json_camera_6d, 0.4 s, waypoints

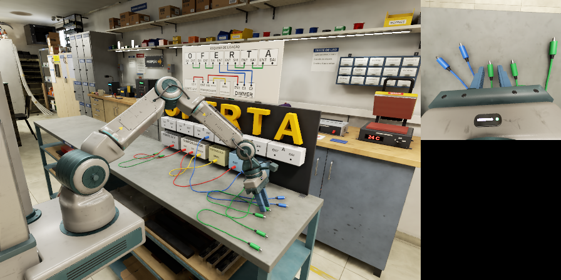R 203 247 865, 32 94 6, -55 24 -80, 30. Base. Camera 1363, 2 -96 -29
{"arm": {"position": [0.203, 0.247, 0.865], "rotation": [0.772, -0.227, -0.594, -0.546, 0.240, -0.802], "gripper": 0.030}, "base": [0.000, 0.000, 0.000]}

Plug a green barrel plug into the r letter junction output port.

{"arm": {"position": [0.203, 0.247, 0.865], "rotation": [0.772, -0.227, -0.594, -0.546, 0.239, -0.803], "gripper": 0.021}, "base": [0.000, 0.000, 0.000]}
